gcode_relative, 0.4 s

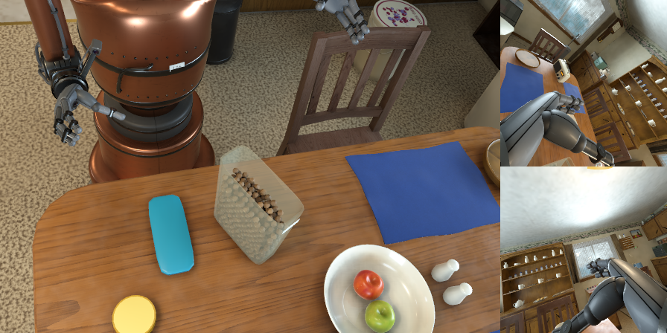R 552 -153 1121, 76 64 -9, 59 -63 50, 81, tips 13 -20 98, 17 97 99, 3 98 100, -11 98 97. L 518 270 1292, 96 -28 4, -28 -88 38, 81, tips 13 10 103, 18 -89 104, 3 -89 105, -11 -90 102. Camera 1055 -130 1747, -49 28 -82, 27 95 16

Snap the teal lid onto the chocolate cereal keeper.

T1 G91 G1 X7.1 Y16.1 Z-40.4 A-13.9 B-2.3 C7.8 S80.6
T1 M100 (thumb) 0.0 0.6 -0.4
T1 M100 (index) -0.1 0.6 0.2
T1 M100 (middle) 0.0 -1.4 0.1
